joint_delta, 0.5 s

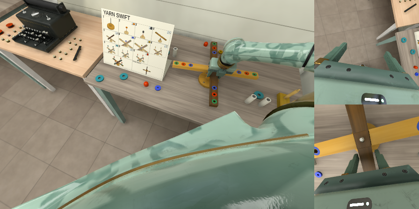R joints 40 76 -65 100 78 -69 -95, 402 -486 101, 21 -14 -97, -57 -82 0, 47. L joints 68 81 -59 132 94 -104 -77, 419 383 333, 47 18 -86, 35 -94 -1, 110. Torso joints 420. Base. Camera 99 -25 638, 43 -18 -89, -39 -92 0

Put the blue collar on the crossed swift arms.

R514518509524527472506506 L500501500500500501500500 B500500500
